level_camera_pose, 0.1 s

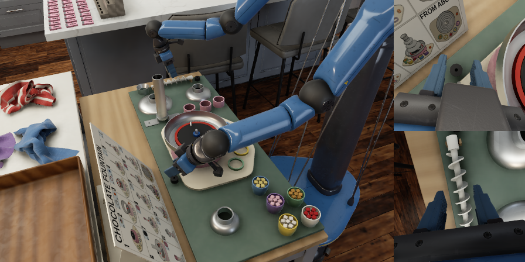R -140 751 1322, 24 97 9, 37 0 -93, 44. L -98 750 712, -58 75 33, 49 0 87, 41. Base. Camera 835, -2 64 76, 100 3 0
R465688581524597509537500407044 L475687428442575533549500587041 B500500500

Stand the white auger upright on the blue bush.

R465692580
